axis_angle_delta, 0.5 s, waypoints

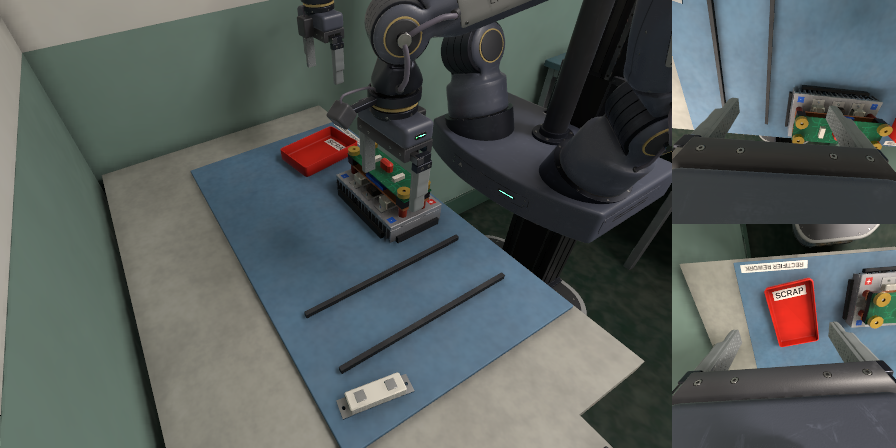R 392 -317 206, 0 0 -100, 0 100 0, 110. L 498 69 178, 0 0 -100, 0 -100 0, 110. Base. Camera 805 457 551, -34 -65 -68, -85 52 -6

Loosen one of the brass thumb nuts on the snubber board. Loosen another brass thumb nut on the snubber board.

right position: 0.6 2.4 -0.5; rotation: 0.01 0.01 -1.00 15.4; gripper: 7.0
left position: -1.6 -0.6 -0.1; rotation: 0.00 0.00 -1.00 30.3; gripper: 7.0
base: 0.0 0.0 0.0
